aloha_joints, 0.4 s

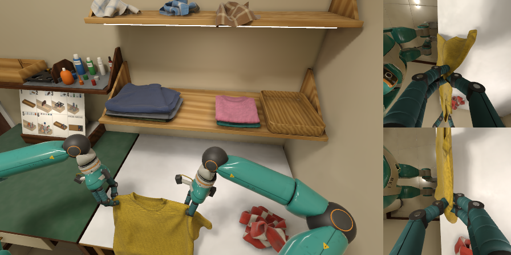R joints 114 75 -63 119 -60 83 -106, 398 -111 986, -13 31 -94, 99 0 -14, 0, tips 0 -4 146, 12 6 148, -12 5 147. L joints 117 83 -68 120 -56 83 66, 397 153 991, -13 -31 -94, 99 0 -14, 0, tips 0 4 146, 12 -3 148, -12 -4 147. Torso joints 384. Base. Camera 47 -175 1601, 79 11 -60, 14 -99 -1
[2.049, 1.454, -1.195, 2.091, -0.975, 1.441, 1.159, 0.00, 0.000, 0.004, 0.146, 0.012, -0.003, 0.148, -0.012, -0.004, 0.147, 1.984, 1.306, -1.093, 2.075, -1.042, 1.454, -1.854, 0.00, 0.000, -0.004, 0.146, 0.012, 0.006, 0.148, -0.012, 0.005, 0.147, 0.384, 0.000, 0.000, 0.000]

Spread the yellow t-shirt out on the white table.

[2.036, 1.435, -1.205, 2.067, -1.006, 1.437, 1.147, 0.00, 0.000, -0.025, 0.127, 0.012, 0.022, 0.133, -0.012, 0.017, 0.135, 1.974, 1.287, -1.105, 2.052, -1.077, 1.457, -1.864, 0.00, 0.000, 0.025, 0.127, 0.012, -0.020, 0.134, -0.012, -0.017, 0.135, 0.384, 0.000, 0.000, 0.000]
